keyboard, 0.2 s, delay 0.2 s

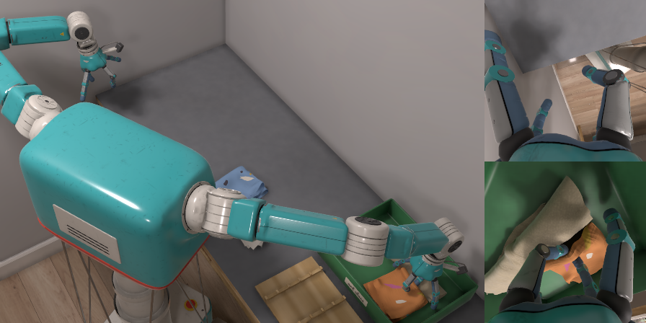R 491 1453 818, -14 99 -7, -83 -15 -53, 14, tips 0 -3 120, 74 0 122, 0 24 122, -73 0 123. L -418 1302 1444, 15 99 0, 87 -13 -47, 69, tips 0 41 123, 97 0 108, 0 -42 123, -96 0 109. Base. Camera 1484, 1 76 65, 100 -2 0

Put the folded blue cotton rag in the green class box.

R> z23 thumb 0 -6 1 middle 0 4 0
